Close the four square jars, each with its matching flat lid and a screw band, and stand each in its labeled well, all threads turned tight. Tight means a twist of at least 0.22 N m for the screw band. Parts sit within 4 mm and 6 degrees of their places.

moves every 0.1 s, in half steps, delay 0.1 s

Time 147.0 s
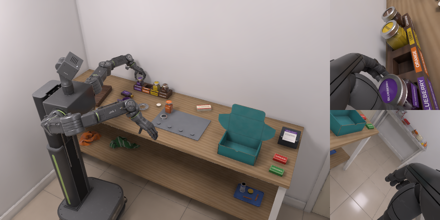C536 R474759550500600500594500466080t513490603i518589604m503590605r489590602l476588586e391709511 L443811793500600500400500506051t515493605i520429605m505430605r492465548l482465544e384755734

L496496500502426501500t500504500i500495500m500495500l500500501e429450503
L496496498503416499500t499504500i500497500r500501503l500500502
L497494497501418498500t498498500i500502500m500502500r500501507l500502506
L498496495500434496500t499495500i500505500m500505500
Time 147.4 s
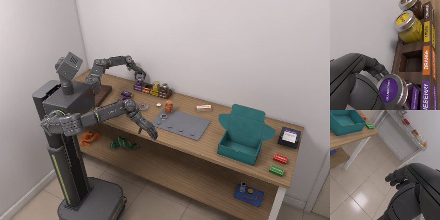C536 R474759550500600500594500466080t513490603i518589604m503590605r489590602l476588586e391709511 L443810794499600500404499474058t514496605i520424605m505425605r492466549l482465544e374749734

L500496496500456496500t499495500i500505500m500505500
L499498497499474497500t500496500i500505500m500505500
Lt500501500i500505500m500505500
Lt500499500i499501500m500501500
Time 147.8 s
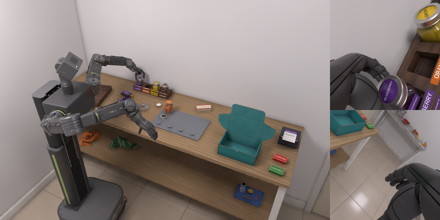C536 R474759550500600500594500466080t513490603i518589604m503590605r489590602l476588586e391709512 L443810793500600500415500447050t512492605i520430605m505430605r492466555l482467550e372740734

L496498498500500500500t501488499i499504500m500503499r500500499l501500499
L497498497500508500500t502479497i499507499m500507498r500500497l501500498
L496498498500518500500t502476496i499510499m500510498
L498498499500530500500i499511499l501500498
